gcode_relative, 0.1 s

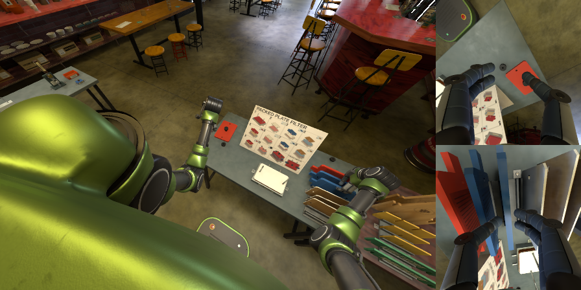R 649 -397 147, -9 0 -100, -100 0 9, 19, tips 0 -19 145, 12 18 146, -12 17 147. L 573 385 232, 0 0 -100, 64 77 0, 46, tips 0 32 146, 12 -31 147, -12 -31 147. Base. Camera 95 37 920, 46 29 -84, 53 -85 0

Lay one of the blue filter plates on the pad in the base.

T1 G91 G1 X0.0 Y0.1 Z-6.6 A0.0 B0.0 C0.0 S9.5
T1 M100 (thumb) 0.0 1.5 0.0
T1 M100 (index) 0.0 -1.5 0.0
T1 M100 (middle) 0.0 -1.5 0.0
T2 G91 G1 X0.0 Y0.0 Z0.0 A0.0 B0.0 C0.0 S46.0
